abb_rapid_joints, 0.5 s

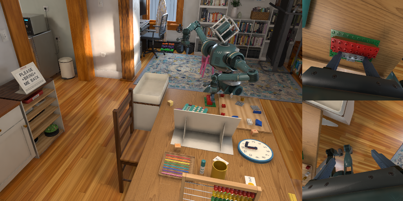R joints -8 129 31 122 -47 84 -136, 320 -266 1054, 0 0 -100, 0 -100 0, 110. L joints 92 80 -110 132 -102 76 24, 311 310 789, -1 0 -100, -48 -88 0, 62. Torso joints 303. Base. Camera 1458 1794 1768, -30 -82 -49, -94 34 1
T_ROB_R: MoveAbsJ [-7.5,129.2,30.9,122.3,-46.9,84.5,-136.3], vmax, fine, tool0;
T_ROB_R: g_MoveTo 110.0;
T_ROB_L: MoveAbsJ [92.0,79.9,-110.4,131.6,-101.9,76.2,24.3], vmax, fine, tool0;
T_ROB_L: g_MoveTo 62.5;
Set_torso [302.7];
Set_base [0.0,0.0,0.0];

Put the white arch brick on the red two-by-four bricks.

T_ROB_R: MoveAbsJ [-7.9,129.6,31.1,121.9,-46.7,84.4,-136.3], vmax, fine, tool0;
T_ROB_L: MoveAbsJ [89.8,79.2,-111.5,130.6,-104.1,73.8,24.5], vmax, fine, tool0;
T_ROB_L: g_MoveTo 52.5;
Set_base [0.0,-0.1,0.0];
